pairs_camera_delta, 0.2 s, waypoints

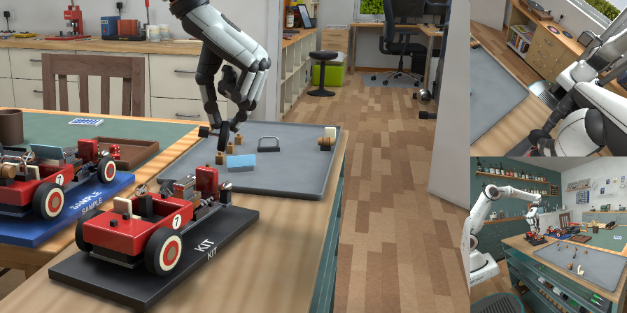R -13 -62 888, -13 92 36, 99 14 0, 2, tips 21 48 176, 23 80 178, 9 64 89, -15 60 80, -31 59 72. Base. Camera 1137, 1 -95 -30

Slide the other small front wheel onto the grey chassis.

position x=+1 y=+16 z=-29 rotation rx=-4.5 ry=+13.6 rz=+0.1 grip=-2 thumb thumb_x=+1 thumb_y=+14 thumb_z=-4 index index_x=+2 index_y=-13 index_z=-4 middle middle_x=+0 middle_y=+0 middle_z=+0 ring ring_x=+0 ring_y=+0 ring_z=+0 little little_x=+1 little_y=+0 little_z=+0 | base forward=+0 left=+0 turn_left=+0.0
